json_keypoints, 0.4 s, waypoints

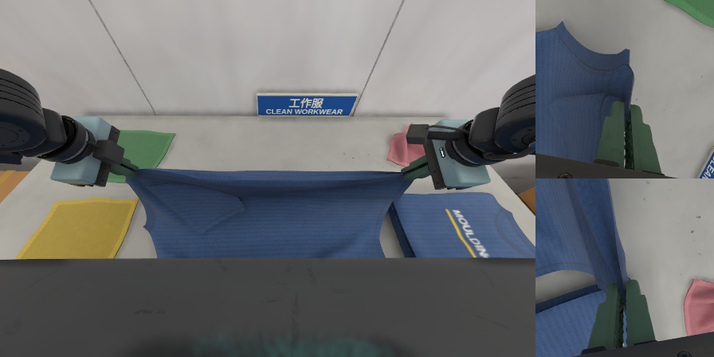R 396 -316 1035, 30 -1 -95, 95 -1 30, 5. L 403 304 1039, 31 -1 -95, 95 -1 31, 4. Base. Head 0 55. Camera 156 0 1360, 57 0 -82, 0 -100 0
{"right": {"points": [359.8, -315.5, 1149.6, 384.3, -316.2, 1031.4, 408.4, -316.5, 1039.1]}, "left": {"points": [364.9, 305.1, 1152.8, 413.8, 304.1, 1042.6, 391.4, 304.3, 1035.2]}, "base": [0.0, 0.0, 0.000], "head": [-0.003, 0.960]}

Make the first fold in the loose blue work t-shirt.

{"right": {"points": [485.0, -318.8, 1053.6, 507.0, -319.5, 935.2, 528.6, -319.8, 941.3]}, "left": {"points": [491.0, 305.4, 1058.1, 535.3, 304.2, 946.1, 515.0, 304.4, 940.1]}, "base": [0.1, 0.0, 0.000]}
